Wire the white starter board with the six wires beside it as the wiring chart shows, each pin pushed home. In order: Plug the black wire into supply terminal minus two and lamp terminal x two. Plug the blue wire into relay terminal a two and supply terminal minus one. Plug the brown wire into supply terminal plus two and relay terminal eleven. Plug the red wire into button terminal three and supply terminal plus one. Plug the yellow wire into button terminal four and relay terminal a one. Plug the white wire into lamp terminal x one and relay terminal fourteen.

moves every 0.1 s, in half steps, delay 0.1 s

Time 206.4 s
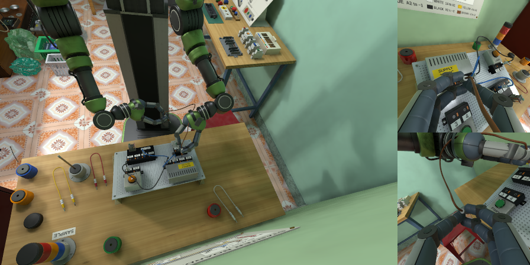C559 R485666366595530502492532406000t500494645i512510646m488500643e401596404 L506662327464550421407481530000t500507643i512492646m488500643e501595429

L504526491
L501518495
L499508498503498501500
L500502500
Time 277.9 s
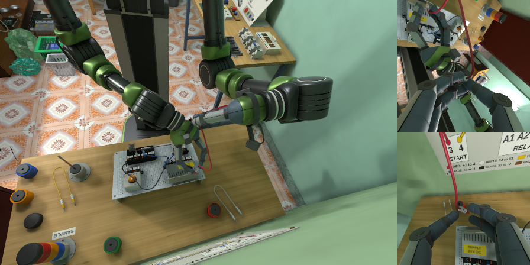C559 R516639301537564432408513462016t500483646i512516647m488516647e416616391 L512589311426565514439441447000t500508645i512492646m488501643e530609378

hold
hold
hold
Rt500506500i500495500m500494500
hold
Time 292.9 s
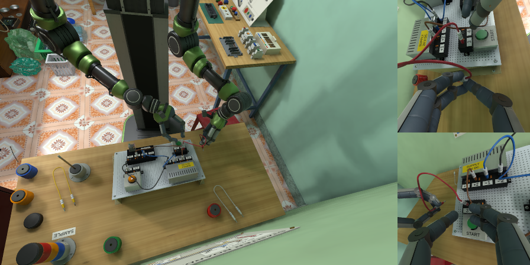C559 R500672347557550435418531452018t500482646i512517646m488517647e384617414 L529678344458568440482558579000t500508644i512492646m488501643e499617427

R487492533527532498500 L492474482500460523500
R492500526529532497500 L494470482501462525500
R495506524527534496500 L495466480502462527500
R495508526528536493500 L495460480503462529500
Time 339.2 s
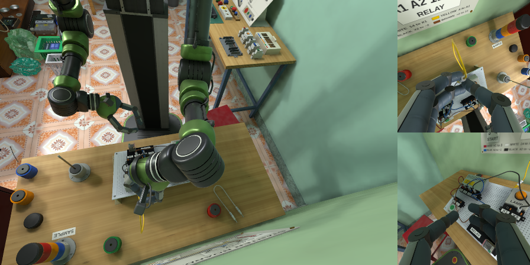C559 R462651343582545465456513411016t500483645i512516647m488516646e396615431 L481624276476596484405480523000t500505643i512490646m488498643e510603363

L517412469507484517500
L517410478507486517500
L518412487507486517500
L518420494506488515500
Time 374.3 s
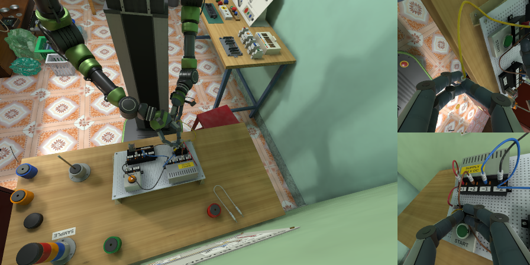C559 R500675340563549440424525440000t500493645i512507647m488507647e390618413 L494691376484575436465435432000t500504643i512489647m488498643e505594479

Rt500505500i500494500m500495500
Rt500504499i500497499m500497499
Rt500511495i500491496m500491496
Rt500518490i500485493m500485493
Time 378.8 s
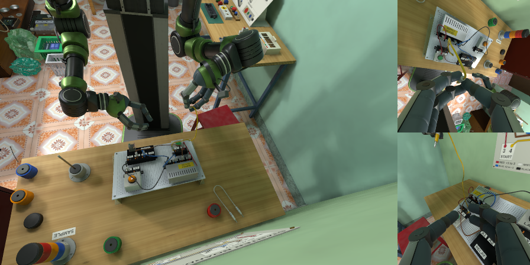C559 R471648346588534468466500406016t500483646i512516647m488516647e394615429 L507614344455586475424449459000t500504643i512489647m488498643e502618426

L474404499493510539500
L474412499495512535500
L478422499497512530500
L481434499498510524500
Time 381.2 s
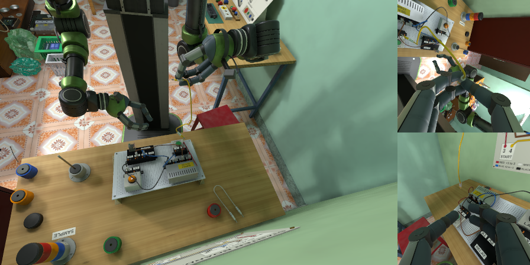C559 R471648346588534468466501406016t500483646i512516647m488516647e394615429 L500587344425563478444423470000t500504643i512489647m488498643e510619416

R527502498519508482500
R537502497527512475500
R544504495531514470500
R545504494535516468500
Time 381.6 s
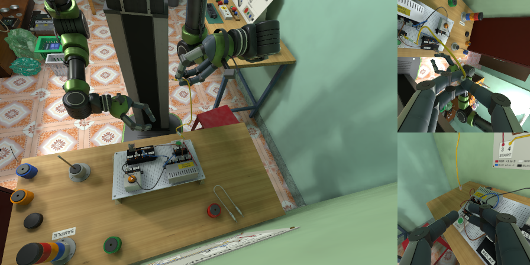C559 R474648345590530468463512408016t500483646i512516647m488516647e393615428 L500587344425563478444423470000t500504643i512489647m488498643e510619416

R545506494535516468500
R546506496535518468500
R546504496535516468500
R546504496535516468500
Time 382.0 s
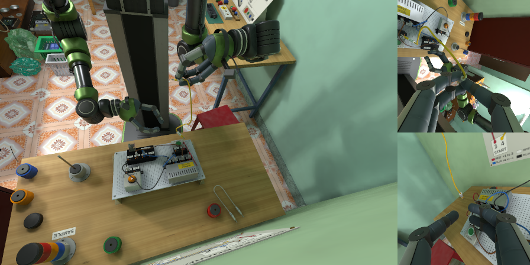C559 R482649344591520464459536416016t500483646i512516647m488516647e392616424 L500587344425563478444423470000t500504643i512489647m488498643e510619416

R549504492534514471500
R552506490529514474500
R555506484521510481500
R556508481514508487500
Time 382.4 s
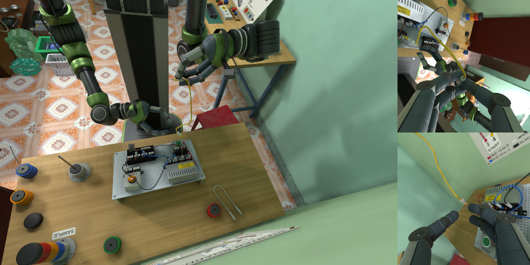C559 R490649342591512459461558429016t500483646i512516647m488516647e391617419 L500587344425563478444423470000t500504643i512489647m488498643e510619416

R547504482
R536502486
R519502493502500499500
hold
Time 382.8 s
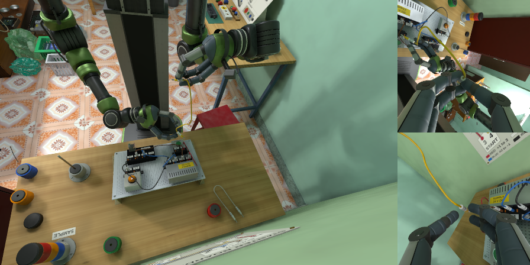C559 R499650339590509457462565434016t500483646i512516647m488516647e394618412 L500587344425563478444423470000t500504643i512489647m488498643e510619416

hold
hold
R501498502
R502498499
R503498498498500501500
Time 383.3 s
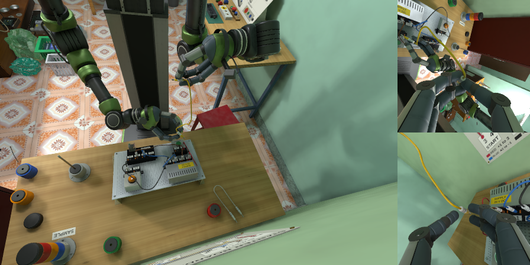C559 R500651338590509457462565434016t500483646i512516647m488516647e395618411 L500587344425563478444423470000t500504643i512489647m488498643e510619416

hold
R503498501
R501498502
Rt500504500i500496500m500496500
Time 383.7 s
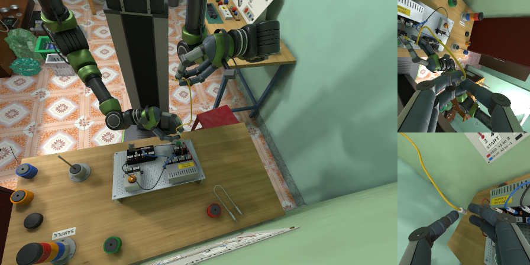C559 R500650338590509457462564434016t500483646i512516647m488516647e395618411 L500587344425563478444423470000t500504643i512489647m488498643e510619416

Rt500505500i500495500m500495500
Rt500505500i500495500m500495500
Rt500505500i500495500m500495500
Rt500505500i500495500m500495500
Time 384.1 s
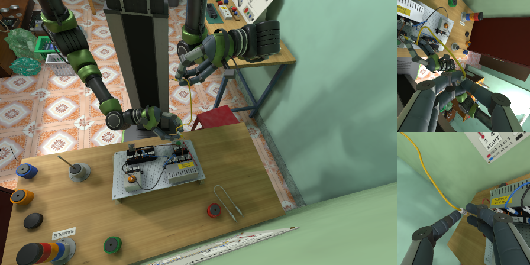C559 R501650338590509457462564434007t500487646i512512647m488512647e395618411 L500587344425563478444423470000t500504643i512489647m488498643e510619416

Rt500505500i500495500m500495500
Rt500501500i500499500m500495500
Rt500504498i500496498m500497499
Rt500511494i500490495m500493496
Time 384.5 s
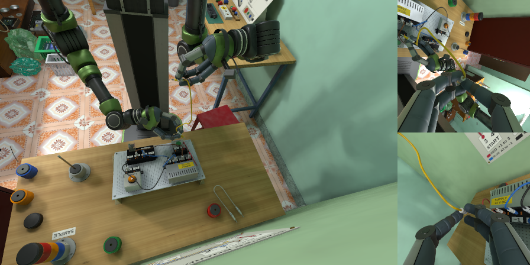C559 R501650338590509457462564434001t500490646i512510648m488506647e395618411 L500587344425563478444423470000t500504643i512489647m488498643e510619416

Rt500517491i500485493m500489494
Rt500517491i500484492m500490494
Ri500483492
Rt500514493i500482491
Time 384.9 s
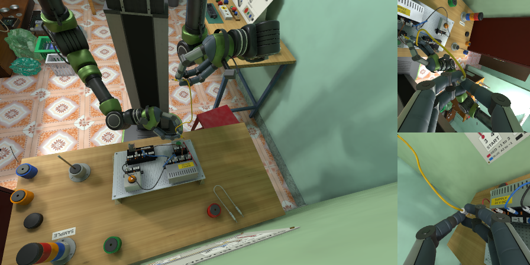C559 R501650338590509457462564434000t500494644i512510647m488501643e395618411 L500587344425563478444423470000t500504643i512489647m488498643e510619416

R497500502m500493497 L496504498497500499500
R491504505503502501500 L489514490493498500500
R484508509505504504500 L478530474485496497500
R474514515508506507500 L463552457475494496500
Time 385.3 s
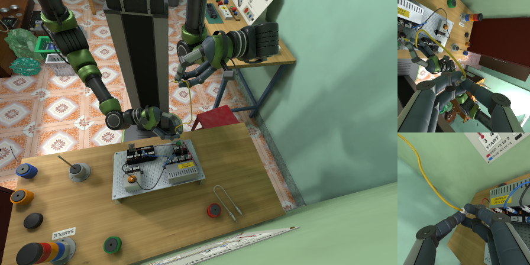C559 R500651338590510457461565434000t500494644i512510647m488501644e395618411 L499588343425562476444422472000t500504643i512489647m488498643e509619416

R461522520511508510500 L449572444466492494500
R450528525514512513500 L440588440460490491500
R443534529516514516500 L436600442460488486500
R439536531519516517500 L436608449459488482500
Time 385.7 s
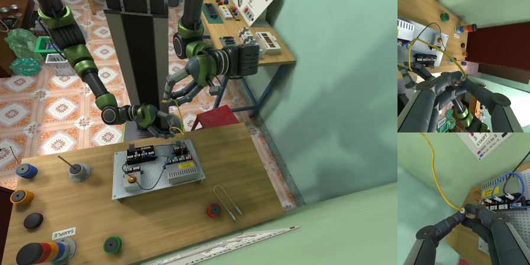C559 R494655341586518453454566441000t500494644i512510647m488501644e391617416 L491600333428559462443420484000t500504643i512489647m488498643e505618425

R438538532519516517500 L438610462459488478500
R436538533519516517500 L442610476461490472500
R438538532519516517500 L447608489461490469500
R437538530520516518500t500513494i500481491 L454606501464492466500
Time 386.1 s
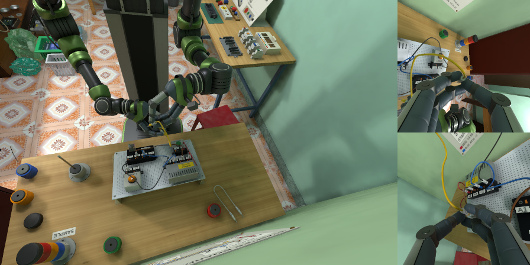C559 R483662346580531448443567453000t500494644i512510647m488501644e384615426 L481618326438557445433425498000t500504643i512489647m488498643e503616437

R438538529520518518500 L462602511465494465500
R439540526520518518500 L467596519469496463500
R441540525517518518500 L475590524469498463500
R443540522517516518500 L478586529471500462500
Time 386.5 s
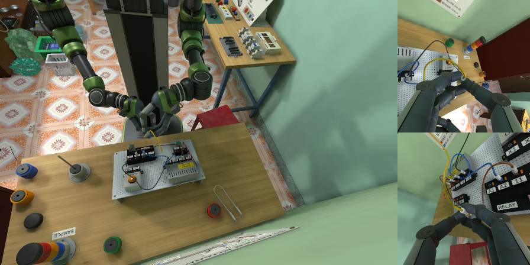C559 R473668351571545445432566467000t500494644i512509647m488501644e378611434 L475634328452555432420441508000t500504643i512489647m488498643e505612448

R447538520516516516500 L484582532470502460500
R451534519515514514500 L486580536471504459500
R457532518514514513500 L491576536474504460500
R461528516512512512500 L494576534476504463500
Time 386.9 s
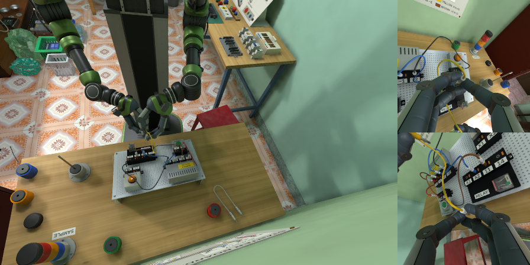C559 R464675354561556445424562479000t500494644i512509647m488501644e375608440 L472648333463552423409462518000t500504643i512489647m488498643e510609456

R468522512511510510500 L498576524480504470500
R474518511508508509500 L502572511485504479500
R482514508507506508500t500513494i500480490 L503562501
R487510505505504504500 L503548494499502494500
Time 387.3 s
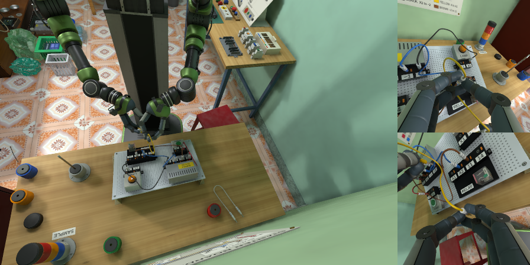C559 R459679356555563445420558487000t500494644i512509647m488501644e373606443 L472660336470549418405480523000t500504643i512489647m488498643e515608459

R490506503504502502500 L503532494
hold
L502506499500500500500
hold
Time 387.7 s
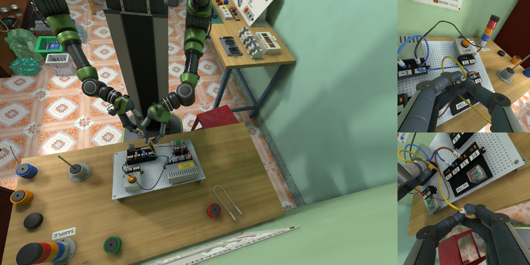C559 R457680357553565445419557489000t500494644i512509647m488501644e373606444 L473666335470549418405482524000t500504643i512489647m488498643e514609456

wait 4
R502500499
L501500497
hold
hold
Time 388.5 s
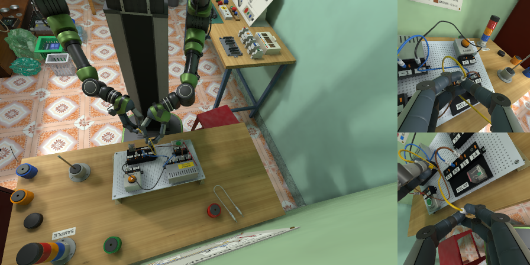C559 R457680357553565445419557489000t500494644i512509647m488501644e373606444 L473666335470549418405482524000t500504643i512489647m488498643e514609456

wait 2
L501506497
R500500500t500512494i500479489 L501514495
L504526491499500498500
L505532488
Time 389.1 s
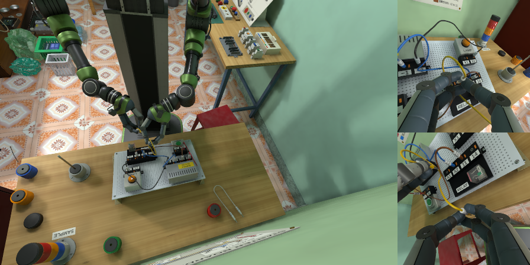C559 R457680357553565445419557489000t500494644i512509647m488501644e373606444 L473667335470549418405482524000t500504643i512489647m488498643e514610455

L506530490
L504522491
R500500500 L503512494
hold
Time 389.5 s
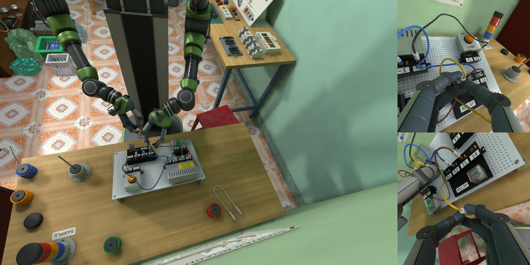C559 R457680357553565445419557489000t500494644i512509647m488501644e373606444 L474671333470549418405482524000t500504643i512489647m488498643e513611452

hold
L501500502
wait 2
L500500500
L500500500500502500500
L500502500500504496500
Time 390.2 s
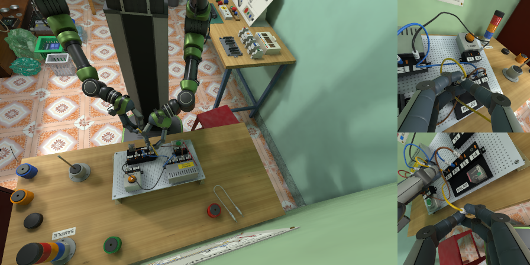C559 R457680357553565445419557489000t500494644i512509647m488501644e373606444 L474672333471549418404482524000t500504643i512489647m488498643e512611452

L500502500499506491500
L500504500499506491500
L500504500
L500504500
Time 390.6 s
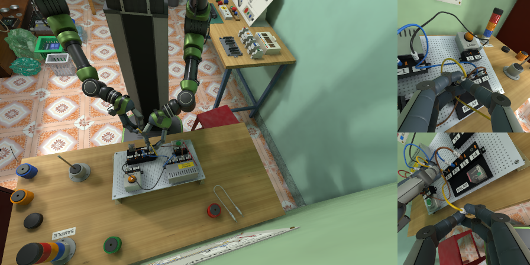C559 R457680357553565445419557489000t500494644i512509647m488501644e373606444 L474672332470550418405486526000t500504643i512489647m488498643e512611451

L499504498
L501504497
L501504497
Rt500512495i500478488 L501504497
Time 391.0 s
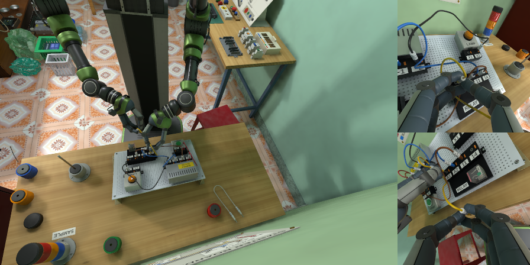C559 R457680357553565445419557489000t500494644i512509647m488501644e373606444 L474673332470550419405487527000t500504643i512489647m488498643e512612451

L501504497
L501506497
L502506499
L500506500
